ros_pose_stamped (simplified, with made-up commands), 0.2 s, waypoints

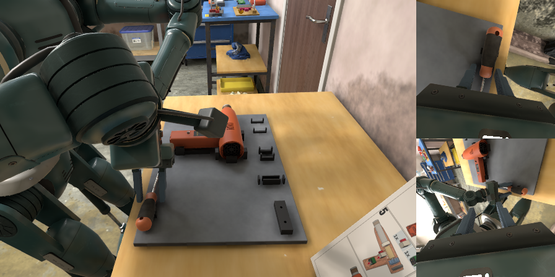R 326 -243 283, -8 76 -65, 7 -64 -76, 48. L 272 -133 29, -1 -42 -91, -100 2 0, 42. Base. Camera 419 -579 497, -2 82 -57, 100 -1 -4
right_pose: {position: {x: 0.3261, y: -0.2431, z: 0.2827}, orientation: {x: -0.906, y: -0.048, z: 0.023, w: 0.420}}
right_gripper: {position: 0.0475}
left_pose: {position: {x: 0.2722, y: -0.1332, z: 0.0292}, orientation: {x: 0.684, y: -0.697, z: 0.149, w: 0.154}}
left_gripper: {position: 0.0420}
base: {forward: 0.0000, left: 0.0000, turn_left: 0.000}

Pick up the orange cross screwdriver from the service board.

right_pose: {position: {x: 0.3269, y: -0.2425, z: 0.2837}, orientation: {x: -0.905, y: -0.044, z: 0.025, w: 0.421}}
left_pose: {position: {x: 0.2722, y: -0.1333, z: 0.0301}, orientation: {x: 0.681, y: -0.700, z: 0.148, w: 0.155}}
left_gripper: {position: 0.0170}
base: {forward: 0.0003, left: 0.0002, turn_left: 0.000}
